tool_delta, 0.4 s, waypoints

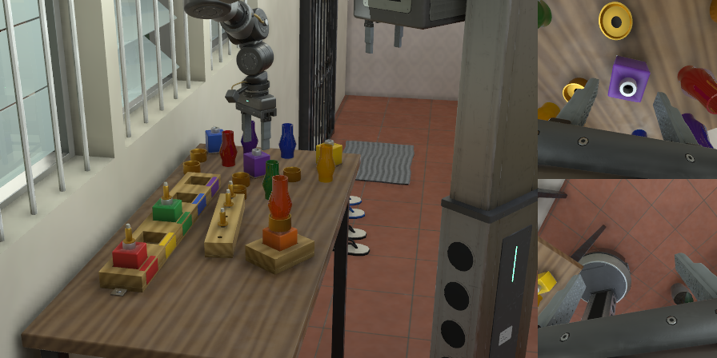R 321 454 2160, 0 100 0, 76 0 65, 110. L -36 620 1821, 0 100 -1, -59 1 81, 68. Base. Camera 1511, 0 37 93, 100 1 0

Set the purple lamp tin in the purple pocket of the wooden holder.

R500499499 L497502546499499501500 B500500500
